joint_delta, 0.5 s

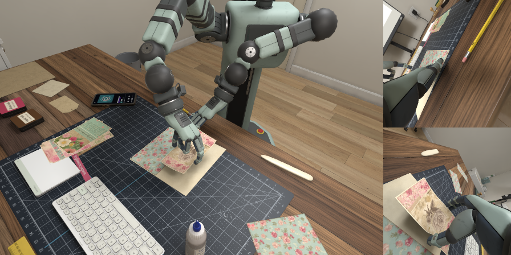R joints 135 19 -16 79 -36 -26 -49, 607 -310 59, 12 -8 -99, 69 72 2, 72, tips 13 -2 104, 20 82 105, 5 82 105, -8 34 55. L joints 113 -19 68 77 40 -1 -46, 438 -236 -6, 4 4 -100, -51 86 1, 25, tips 46 -88 62, 22 -121 82, 4 -129 85, -15 -122 81. Torso joints 522. Camera 1048 -323 536, -75 4 -66, 4 100 2

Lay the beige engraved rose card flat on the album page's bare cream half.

R493489510500503506504496t500503500i500499500m500498500r500500500 L500497499495502495500499t500500500i500501500m500502503r500501501
